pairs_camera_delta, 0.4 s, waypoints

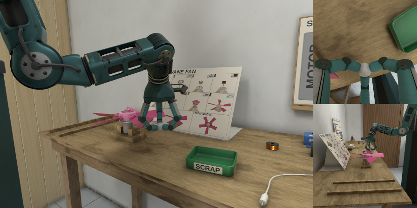R 11 81 601, 2 99 16, -1 16 -99, 17, tips 0 -18 133, 15 9 134, -14 8 134. Base. Camera 1035, -3 -99 -16

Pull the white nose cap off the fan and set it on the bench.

position x=+7 y=+70 z=+5 rotation rx=+0.1 ry=+4.0 rz=+0.0 grip=-14 thumb thumb_x=+0 thumb_y=+13 thumb_z=-8 index index_x=-23 index_y=-11 index_z=-19 middle middle_x=+22 middle_y=-10 middle_z=-20 | base forward=+0 left=+0 turn_left=+0.0
